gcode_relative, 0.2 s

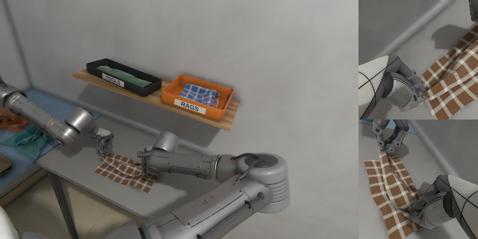R 580 -85 71, -18 0 -98, 75 65 -14, 0, tips 17 44 134, 25 55 136, 6 56 137, -11 51 132. L 567 133 70, -17 0 -99, -98 7 17, 0, tips 18 -46 133, 25 -59 135, 7 -58 134, -12 -54 132. Base. Camera 62 -352 752, 78 25 -57, 38 -91 13

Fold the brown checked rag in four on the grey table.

T1 G91 G1 X-5.5 Y-0.4 Z-7.9 A0.1 B1.8 C0.0 S0.0
T2 G91 G1 X-6.0 Y-1.1 Z-7.3 A-0.1 B1.7 C0.0 S0.0
